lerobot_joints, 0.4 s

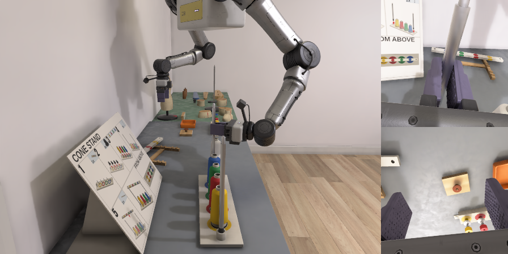R joints -48 24 -1 132 15 -82 51, 110 -300 211, 0 0 -100, -57 -82 0, 94. L joints -44 19 11 88 140 -68 45, 156 313 206, 70 -71 1, -71 -70 0, 11. Torso joints 675. Base. Camera 659 1133 497, -43 -86 -29, -89 45 -1
{"right_j1.pos": -48.4, "right_j2.pos": 23.5, "right_j3.pos": -1.2, "right_j4.pos": 132.4, "right_j5.pos": 14.7, "right_j6.pos": -81.8, "right_j7.pos": 51.1, "right_grip.pos": 100, "left_j1.pos": -44.1, "left_j2.pos": 19.4, "left_j3.pos": 10.9, "left_j4.pos": 88.3, "left_j5.pos": 140.4, "left_j6.pos": -68.0, "left_j7.pos": 44.5, "left_grip.pos": 12, "t1.pos": 675.0, "forward.pos": 0.0, "left.pos": 0.0, "turn_left.pos": 0.0}

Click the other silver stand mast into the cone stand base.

{"right_j1.pos": -48.4, "right_j2.pos": 23.5, "right_j3.pos": -1.2, "right_j4.pos": 132.4, "right_j5.pos": 14.7, "right_j6.pos": -81.8, "right_j7.pos": 51.1, "right_grip.pos": 100, "left_j1.pos": -43.5, "left_j2.pos": 19.3, "left_j3.pos": 10.6, "left_j4.pos": 87.1, "left_j5.pos": 140.3, "left_j6.pos": -68.5, "left_j7.pos": 44.3, "left_grip.pos": 0, "t1.pos": 675.1, "forward.pos": 0.0, "left.pos": 0.0, "turn_left.pos": 0.0}
